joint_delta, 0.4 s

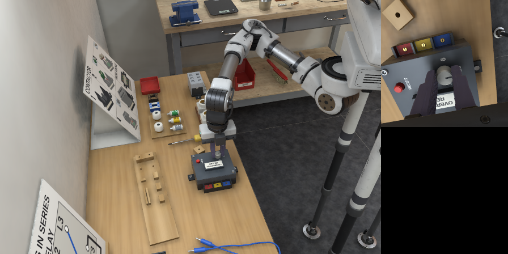R joints 40 106 -88 123 -75 84 152, 606 154 72, 0 0 -100, -94 -35 0, 20. Torso joints 588. Base. Camera 498 966 926, 17 -72 -67, -98 -18 -6

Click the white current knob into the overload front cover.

R496495488501490493503480 B500500500
